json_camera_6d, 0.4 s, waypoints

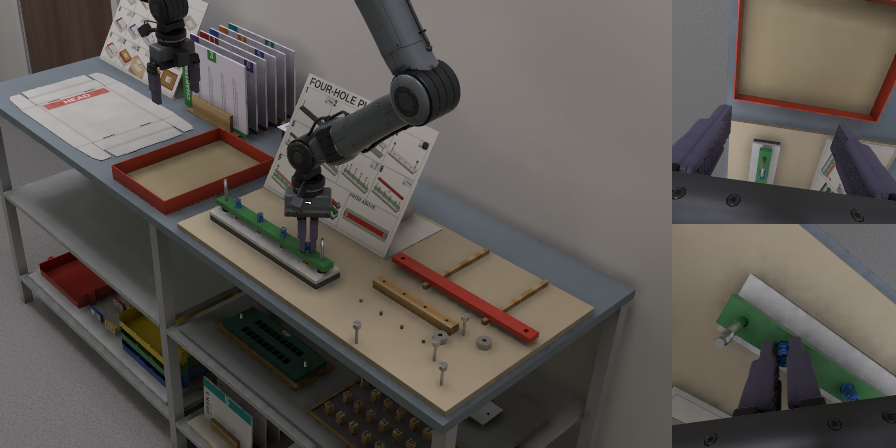R -59 41 1937, -2 89 45, -100 -3 2, 12. L -375 -308 2145, -2 85 53, 74 -34 57, 94. Base. Camera 1145, 2 -85 -53
{"right": {"position": [-0.059, 0.041, 1.937], "rotation": [-0.029, 0.447, -0.894, -0.999, -0.031, 0.017], "gripper": 0.012}, "left": {"position": [-0.375, -0.308, 2.145], "rotation": [-0.668, -0.403, 0.625, 0.744, -0.343, 0.574], "gripper": 0.094}, "base": [0.000, 0.000, 0.000]}

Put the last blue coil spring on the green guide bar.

{"right": {"position": [-0.059, 0.044, 1.936], "rotation": [-0.032, 0.526, -0.850, -0.999, -0.036, 0.015], "gripper": 0.023}, "left": {"position": [-0.375, -0.308, 2.145], "rotation": [-0.669, -0.404, 0.625, 0.743, -0.343, 0.574], "gripper": 0.094}, "base": [0.000, 0.000, 0.000]}
